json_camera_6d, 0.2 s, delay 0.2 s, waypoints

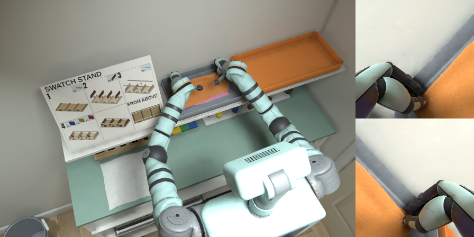R 181 -218 1389, -5 30 95, -34 -90 26, 4, tips 13 29 104, 18 46 106, 3 46 105. L -9 -155 1360, -6 30 95, 34 90 -27, 3, tips 13 -30 104, 18 -44 106, 3 -46 105. Base. Camera 1449, -4 -53 -85
{"right": {"position": [0.181, -0.218, 1.389], "rotation": [-0.940, 0.308, -0.145, -0.336, -0.904, 0.264], "gripper": 0.004, "thumb": [0.013, 0.029, 0.104], "index": [0.018, 0.046, 0.106], "middle": [0.003, 0.046, 0.105]}, "left": {"position": [-0.009, -0.155, 1.360], "rotation": [0.938, -0.310, 0.154, 0.342, 0.901, -0.267], "gripper": 0.003, "thumb": [0.013, -0.030, 0.104], "index": [0.018, -0.044, 0.106], "middle": [0.003, -0.046, 0.105]}, "base": [0.000, 0.000, 0.000]}

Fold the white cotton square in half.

{"right": {"position": [0.182, -0.219, 1.390], "rotation": [-0.940, 0.308, -0.145, -0.336, -0.904, 0.264], "gripper": 0.018, "thumb": [0.012, 0.024, 0.105], "index": [0.018, 0.054, 0.105], "middle": [0.003, 0.055, 0.105]}, "left": {"position": [-0.009, -0.155, 1.360], "rotation": [0.938, -0.310, 0.154, 0.342, 0.901, -0.267], "gripper": 0.019, "thumb": [0.013, -0.024, 0.104], "index": [0.018, -0.055, 0.105], "middle": [0.003, -0.055, 0.105]}, "base": [0.000, 0.000, 0.000]}
